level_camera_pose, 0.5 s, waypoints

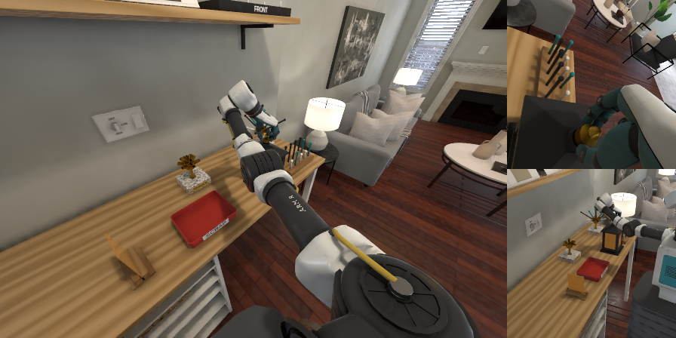R 57 364 670, 0 100 0, 96 0 29, 24, tips 15 28 124, 24 67 126, 6 67 125, -10 41 66, -21 39 59. Base. Head -37 38. Camera 625, 0 62 78, 100 0 0
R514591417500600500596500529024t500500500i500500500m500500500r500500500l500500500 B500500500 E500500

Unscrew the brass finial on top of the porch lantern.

R514591417500600500573500569007t501519494i498490497m499492497r500500494l500500495
